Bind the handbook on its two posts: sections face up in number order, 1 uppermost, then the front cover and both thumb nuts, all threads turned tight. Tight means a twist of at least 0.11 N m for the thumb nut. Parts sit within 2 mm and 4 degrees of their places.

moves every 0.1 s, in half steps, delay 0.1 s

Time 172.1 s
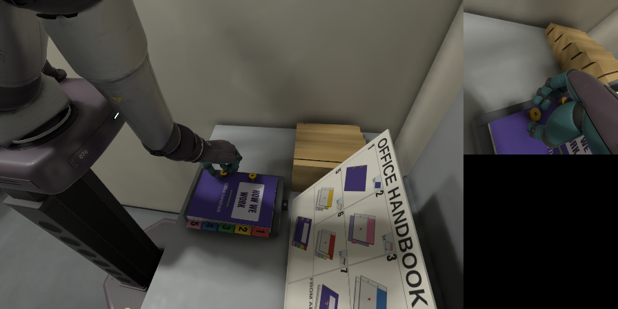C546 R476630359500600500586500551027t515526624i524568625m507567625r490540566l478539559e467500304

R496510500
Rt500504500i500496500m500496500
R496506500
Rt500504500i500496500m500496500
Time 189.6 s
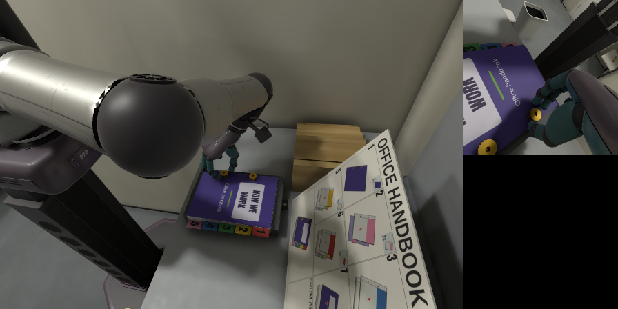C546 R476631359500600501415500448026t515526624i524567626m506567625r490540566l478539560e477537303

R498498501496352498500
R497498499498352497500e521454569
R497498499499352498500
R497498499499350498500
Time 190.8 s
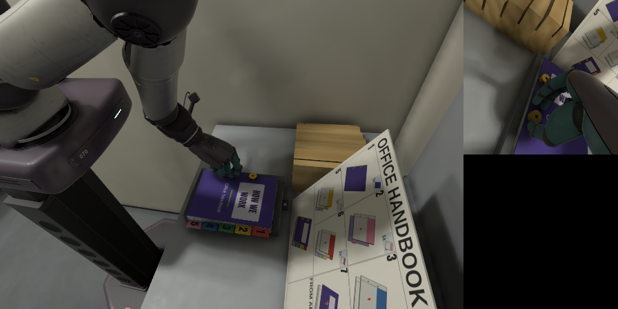C546 R477631359500600500598500479026t515526624i524567626m506567625r490540566l478539560e476511314

R492498493500380500500
R492500491500426500500
R495500491500466500500
hold
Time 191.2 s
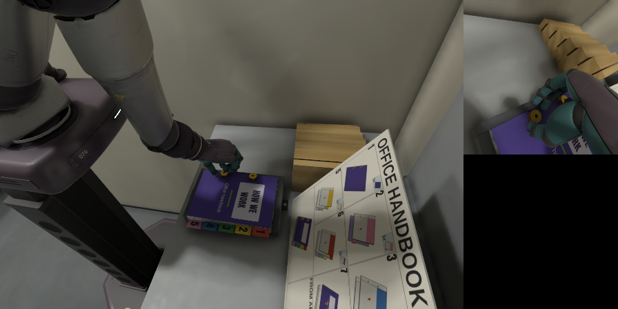C546 R476630359500600500587500549026t515526624i524567626m506567625r490540566l478539560e468501304

hold
hold
R497504499
R497510499t500505500i500494500m500495500
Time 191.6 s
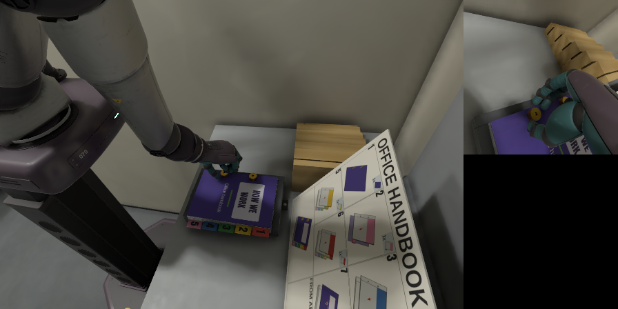C546 R476631359500600500586500551026t515526624i524567626m506567625r490540566l478539560e467501304

hold
Rt500505500i500493500m500495500
Rt500504500i500493500m500495500
Rt500504500i500498499m500495500
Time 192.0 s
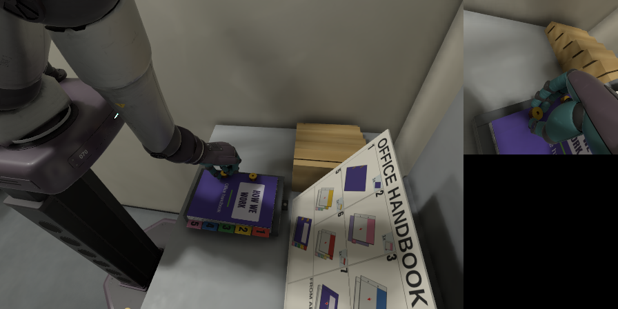C546 R476632359500600500586500551015t515531625i524560626m506561625r490540566l478539560e468502303

Rt500499500m500495500
Rt501509497i498493498m500497498r500500499l501500499
Rt501516494i498489497m500494496r500500497l501500497
R498500501500508500500t501518494i498488497m499493496
R499500503500544500500r500500497l501500497
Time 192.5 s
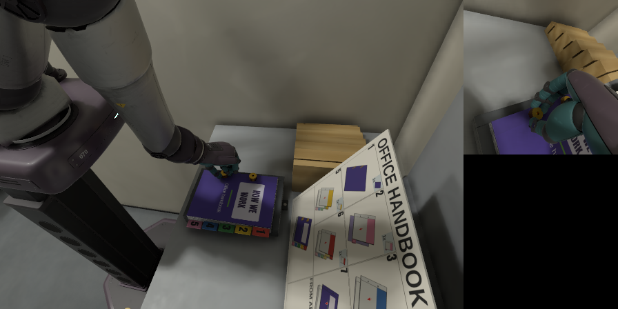C546 R476632359500600500586500551012t515533624i524559626m506560625r490540564l479539558e468503303

R501498502500588500500t502516495r500500497l501501497
R500500500500622500500t503518494m500493497r500500497e553560559
R499500498498638501500t505521492m500492496r500500497l500500498
R496500498497644499500t506524491i498490496m500491496r500500497l500500498e550582550
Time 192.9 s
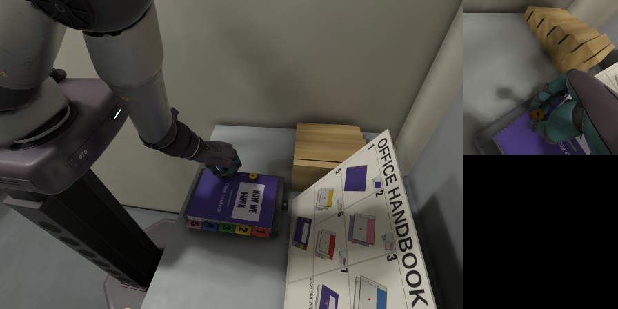C546 R476632359500600501599500516011t513532624i524556626m506559625r490540561l479540555e473507309

R496498498496646500500t506525491l500500498
R495498499496646500500i497489496r500501498l500501498
R496498500498646501500e522580517
R496498500498646501500
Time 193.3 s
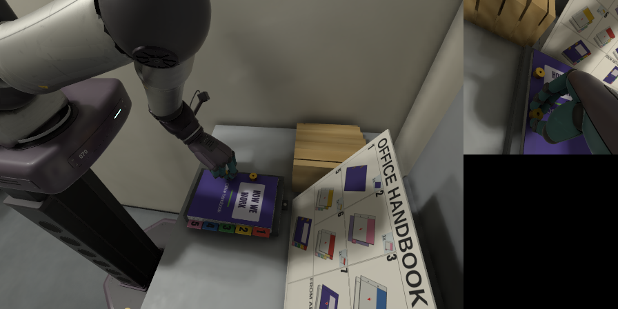C546 R476632359500600501580500440010t514532624i525557626m506559625r490540558l479540552e480519316

R496500500498646501500i497488495r499501499l500501499e507572484
R496500500498646501500
R496500500501646502500
R497498499501646502500t507524491m500490495r500502499e484556449
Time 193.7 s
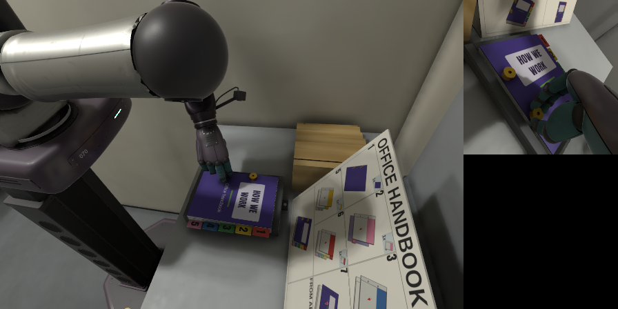C546 R476632359501600500503500400011t513533624i524557626m506559625r490541557l478541551e481533314

R497498499501640502500
R497498499501614502500t507520493i498489496m499490496
R497498499500582500500t508522491i498488495m499489495
R497498499500552500500t509524491i497488495m499488494
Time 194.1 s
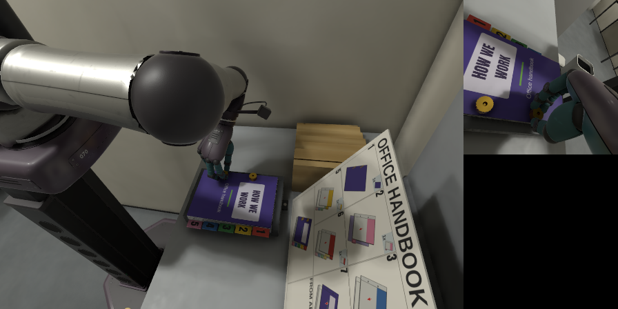C546 R476632359500600500440500420011t512533624i524557626m507560625r490543556l478541551e479539308

R497498499500532500500
R497498499500518500500
hold
Rt511524490
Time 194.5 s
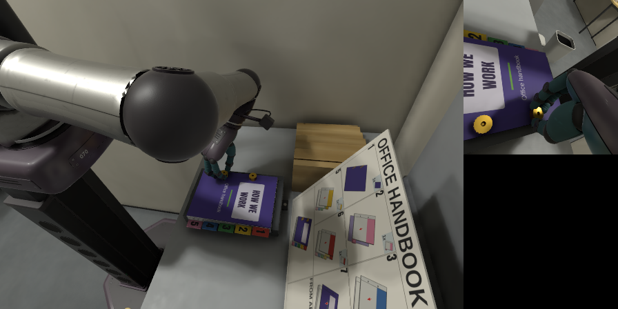C546 R476632359500600499423500436010t511534624i525557625m506560625r490543556l478541551e477540304

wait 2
Rt506512497i498494498m500494498
Rt499500500i500499500m500499500
Rt500498500i500502500m500502500
Rt500496500i500504500m500504500
Rt502493500i501510499m500507499r500499502l500499501
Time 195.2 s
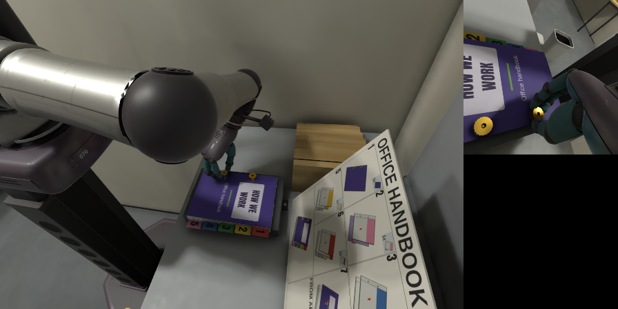C546 R476632359500600499422500437014t510532624i525558626m506562626r490543556l478541551e477540304

Rt503494500i500510499r500500504l501497503
Rt503497500i499506500m500502500r500499503l500498505
Rt502500500r500498506
R499496498500496500500i499499500r500498505l500500502
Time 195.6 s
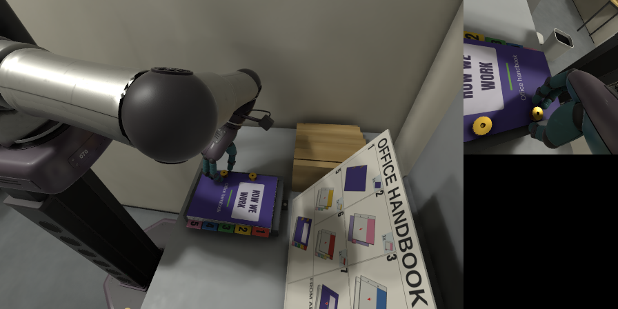C546 R476632359500600499422500438028t514525624i525569625m506568625r490542560l478539555e477540304

R499490498500488500500t501501500r500499505l501500502
R497488499500462500500r500500502e508490514
R497492499500424500500r500500502l501500502
R497496499500392500500l500500502
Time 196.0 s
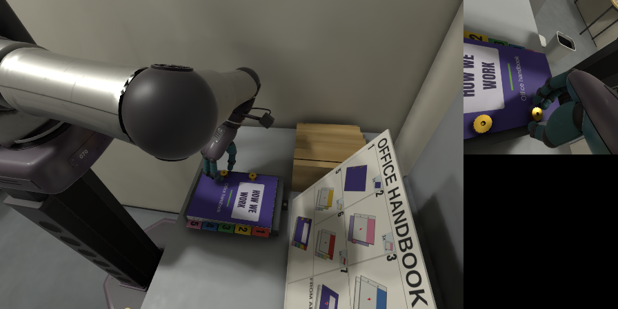C546 R476631359500600499426500433027t515526624i524568625m506567625r490540565l479539557e477539305

R497496499500372500500e519458549
R497496499500388500500l500500501
R497496499500426500500
hold
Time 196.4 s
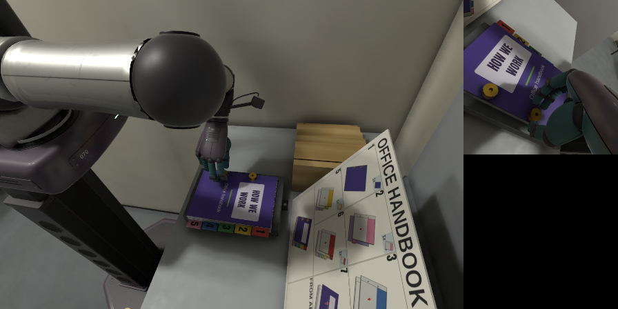C546 R476630359500600500486500401026t515526624i524568625m506567625r490540566l479539559e481533313

hold
hold
R497500499
hold
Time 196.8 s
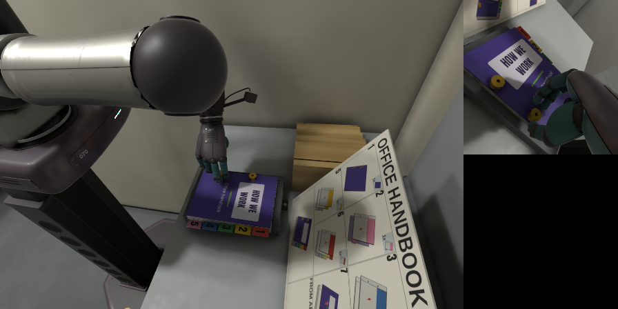C546 R476630359500600500495500400026t515526624i524568625m506567625r490540566l479539559e481532313

hold
R496500498
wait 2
R498504497
R499508498t500504500i500496500m500495500
R499508498
Ri500496500m500495500
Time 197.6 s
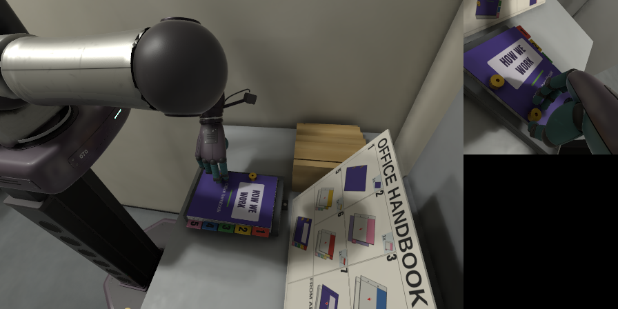C546 R476631359500600500495500400022t515528624i524565625m506565625r490540566l479539559e481533314

R497502499t500503500i500496500m500495500
Rt500498500i500496500m500495500
Ri500496500m500495500
Ri500496500m500500499
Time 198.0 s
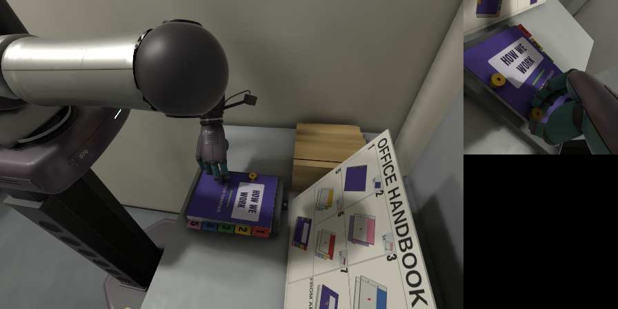C546 R476632359500600500495500400017t515528624i524560625m506559626r490540566l479539559e481533314

Ri500495500
Rt500501500i499500500m500498499
Rt501513497i498495498m500492498r500500498l500501499
Rt503524493i497490496m499487495r500500497l501500498
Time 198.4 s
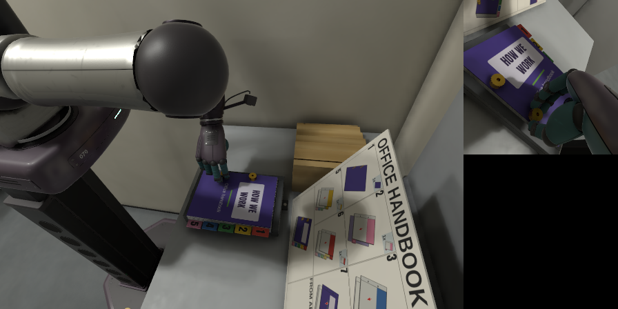C546 R476632359500600500495500400014t515530624i524559625m506559625r490540566l479539559e481533314

Rt503529488i497485493m499484492r500500497l501500497
R498498501500504500500r500500497l501500497
R499498498500528500500t504528489i498484494m499483492r500500497
R499498498500554500500i498485494r500500497l500500498e494522482
